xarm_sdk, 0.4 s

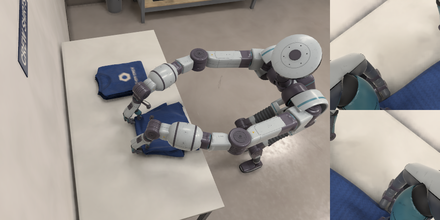R 1025 -142 45, -26 0 -96, 96 10 -26, 20, tips 21 38 154, 30 78 155, 6 78 155. L 1027 69 44, -26 0 -97, -96 6 26, 22, tips 21 -37 153, 29 -79 154, 6 -79 154. Base. Camera 1195 788 1509, -21 -53 -82, -96 29 6
right.set_servo_cartesian([1025.1, -141.5, 44.8, -164.8, -1.4, 95.7])
right.set_gripper_position(145)
right.move_thumb(21.1, 37.6, 153.6)
right.move_index(29.9, 78.2, 154.6)
right.move_middle(6.1, 78.3, 154.7)
left.set_servo_cartesian([1026.7, 68.8, 44.1, 165.0, -0.9, -93.5])
left.set_gripper_position(155)
left.move_thumb(21.2, -36.9, 153.3)
left.move_index(29.5, -78.8, 154.3)
left.move_middle(5.8, -79.1, 154.3)
base.move(0.0, 0.0, 0.0)

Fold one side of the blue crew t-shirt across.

right.set_servo_cartesian([1026.2, -141.8, 48.8, -165.1, -1.5, 95.7])
right.set_gripper_position(183)
right.move_thumb(21.1, 34.8, 153.6)
right.move_index(29.9, 81.1, 154.6)
right.move_middle(6.1, 81.2, 154.7)
left.set_servo_cartesian([1027.2, 68.6, 48.5, 165.2, -1.0, -93.6])
left.set_gripper_position(181)
left.move_thumb(21.3, -35.3, 153.3)
left.move_index(29.5, -80.9, 154.3)
left.move_middle(5.8, -80.5, 154.3)
base.move(0.2, -0.1, 0.0)
